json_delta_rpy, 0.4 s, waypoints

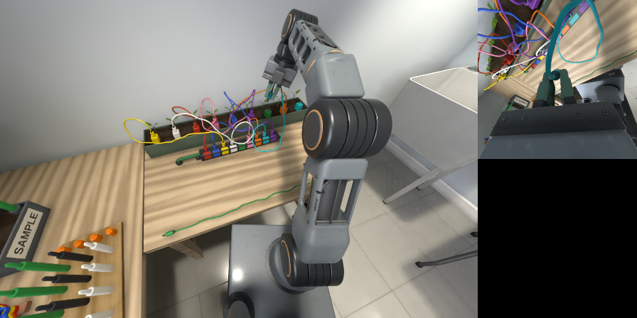R 547 62 290, 0 24 -97, -32 -92 -22, 13. Base. Head 1 53. Camera 14 168 603, 60 1 -80, 2 -100 0

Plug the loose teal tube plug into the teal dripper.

{"arm": {"position": {"x": 111.5, "y": -121.8, "z": 0.0}, "rotation": {"roll": -10.3, "pitch": -16.0, "yaw": 11.1}, "grip": 0.00}}
